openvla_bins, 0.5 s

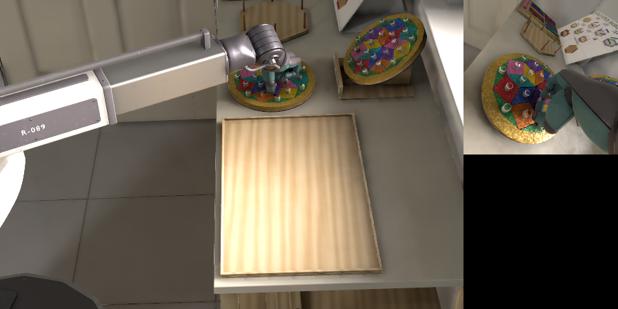R 103 -158 1824, 5 73 69, 36 -65 67, 0, tips 18 36 104, 19 58 104, 6 34 77, -8 29 70, -17 31 62. Camera 1154, -4 -73 -68

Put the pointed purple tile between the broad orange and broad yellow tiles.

129 132 130 128 127 127 1 128 128 128 128 128 128 128 128 128 128 128 128 128 128 128
